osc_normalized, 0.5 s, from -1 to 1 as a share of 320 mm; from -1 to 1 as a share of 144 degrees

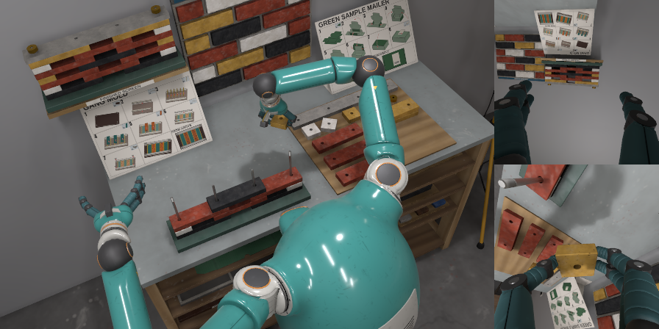R 477 -258 241, 14 -32 -94, 91 40 -1, 49, tips 0 -33 145, 12 33 147, -12 33 146. L 434 348 459, 88 -41 -25, 42 91 0, 126, tips 0 75 145, 12 -74 147, -12 -74 147. Base. Camera -426 519 1421, 54 -37 -76, -65 -75 -10

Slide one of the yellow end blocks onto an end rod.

[0.015, 0.459, 0.000, 0.001, 0.000, 0.109, 0.46, 0.000, 0.000, 0.000, 0.000, 0.000, 0.000, 0.000, 0.000, 0.000, 0.000, 0.000, 0.000, 0.000, 0.000, 0.000, -1.00, 0.000, 0.000, 0.000, 0.000, 0.000, 0.000, 0.000, 0.000, 0.000, 0.000, 0.000, 0.000]
